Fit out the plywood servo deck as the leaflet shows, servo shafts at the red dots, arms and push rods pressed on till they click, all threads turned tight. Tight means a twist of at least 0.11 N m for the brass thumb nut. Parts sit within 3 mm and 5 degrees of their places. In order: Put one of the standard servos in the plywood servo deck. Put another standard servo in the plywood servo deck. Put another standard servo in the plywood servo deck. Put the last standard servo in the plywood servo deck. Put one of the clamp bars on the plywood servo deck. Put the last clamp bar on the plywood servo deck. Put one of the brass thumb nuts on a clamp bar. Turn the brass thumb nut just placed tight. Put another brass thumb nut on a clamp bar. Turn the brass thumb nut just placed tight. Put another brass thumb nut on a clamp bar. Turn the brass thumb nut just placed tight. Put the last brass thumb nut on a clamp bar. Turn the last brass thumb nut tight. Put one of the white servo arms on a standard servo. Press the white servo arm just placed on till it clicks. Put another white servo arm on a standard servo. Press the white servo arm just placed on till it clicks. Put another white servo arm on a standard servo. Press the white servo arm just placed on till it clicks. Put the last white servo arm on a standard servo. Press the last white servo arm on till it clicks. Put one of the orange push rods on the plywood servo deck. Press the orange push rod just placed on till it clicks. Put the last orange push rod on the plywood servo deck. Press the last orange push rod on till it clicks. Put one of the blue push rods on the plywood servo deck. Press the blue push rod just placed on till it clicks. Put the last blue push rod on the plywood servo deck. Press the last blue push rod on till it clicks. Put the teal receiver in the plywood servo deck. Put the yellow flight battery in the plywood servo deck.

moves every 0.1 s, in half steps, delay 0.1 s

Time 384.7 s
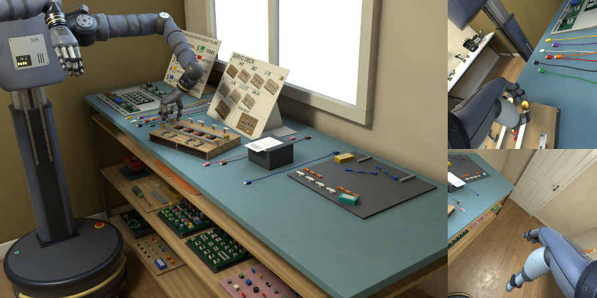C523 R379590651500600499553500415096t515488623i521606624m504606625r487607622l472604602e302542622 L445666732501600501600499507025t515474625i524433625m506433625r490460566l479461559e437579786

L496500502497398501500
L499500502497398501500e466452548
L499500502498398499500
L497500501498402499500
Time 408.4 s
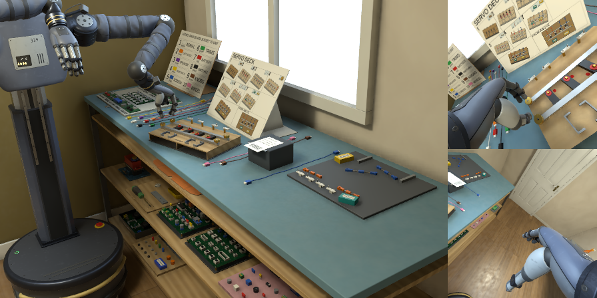C523 R379590650500600499553500415096t515488623i521606624m504606625r487607622l472604602e302542622 L439659729500600499427500431030t515476625i524430625m507431626r490460566l479461559e438582783

L490502494500480500500
L495500497500490500500
hold
hold
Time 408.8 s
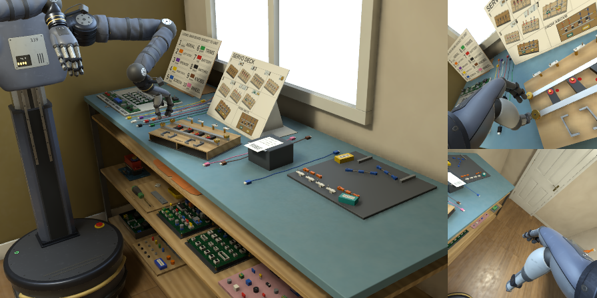C523 R379590651500600499553500415096t515488623i521606624m504606625r487607622l472604602e302542622 L437659727500600500440500420030t515476625i524430625m507431626r490460566l479461559e440585779

hold
Lt500504501i500495502m499504497
Lt499515502i497483503m498517486
Lt500527501i497472501m499525466
Lt500530498i493472497m500519461
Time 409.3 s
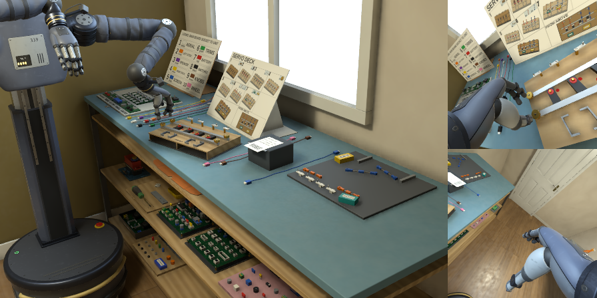C523 R379590651500600499553500415096t515488623i521606624m504606625r487607622l472604602e302542622 L437660727500600500440500420038t515484626i523419628m505442617r490460566l479461559e440585779

Lt500523496i494481495m501509465
Lt500512497i495491497m501502484
Lm501502493
Lm500500496
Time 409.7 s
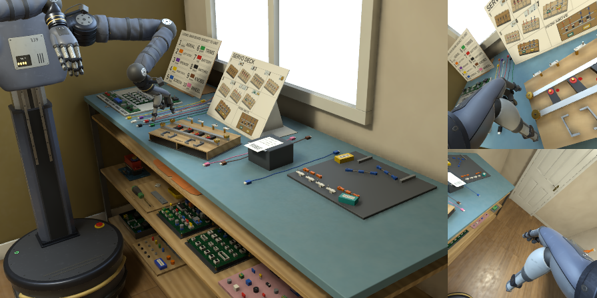C523 R379590651500600499553500415096t515488623i521606624m504606625r487607622l472604602e302542622 L437660727500600500440500420069t515511623i516397625m506457578r490460566l479461559e440585779

hold
Lm500499498 B504500500
B510500500
B517500500
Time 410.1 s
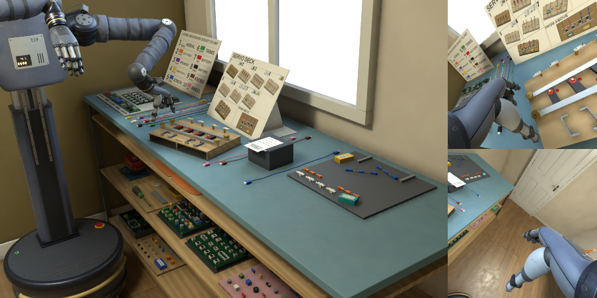C523 R379590650500600499553500415096t515488623i521606624m504606625r487607622l472604602e303542621 L437659727500600500440500420071t515512623i515395624m506457574r490460566l479461559e440585778

B524500500
B532500499
B538500499
B544500499
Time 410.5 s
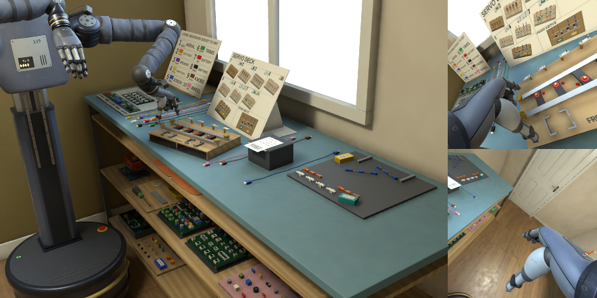C523 R386590640500600499553499415096t515488623i521606624m504606625r487607622l472604602e308542613 L443659717500600500440500420071t515512623i515395624m506457574r490460566l479461559e445585770

B550500499
B555500499
B559500500
B563500500
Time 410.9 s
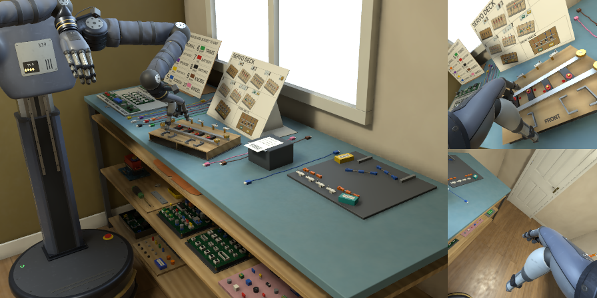C523 R397590621500600499553500415096t515488623i521606624m504606625r487607622l472604602e319542595 L455659698500600500440500420071t515512623i515395624m506457574r490460566l479461559e456585752

B567500500
B570500500
B572500500
B573500499
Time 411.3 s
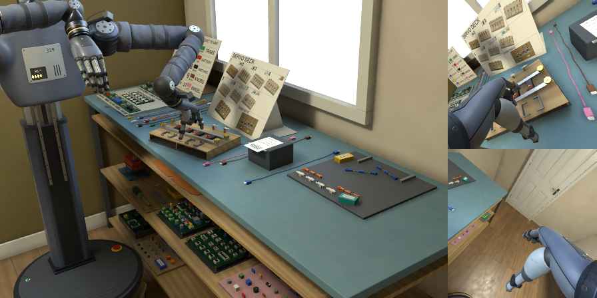C523 R410590600500600499553500415096t515488623i521606624m504606625r487607622l472604602e333542571 L468659676500600500440500420071t515512623i515395624m506457574r490460566l479461559e471585728

B573500499
B573500499
B572500500
B570500500
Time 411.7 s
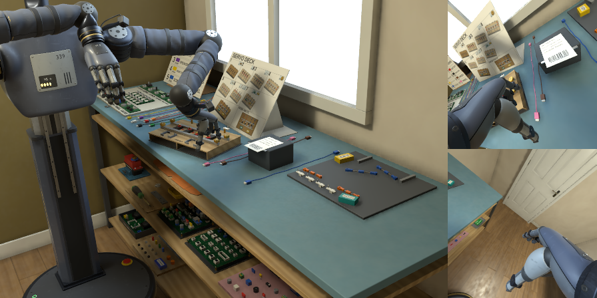C523 R429590569500600499552500415096t515488623i521606624m504606625r487607622l472604602e350542544 L487660646500600500440500420071t515512623i515395624m506457574r490460566l479461559e488585701

B567500500
B565500500
B561500500
B556500499
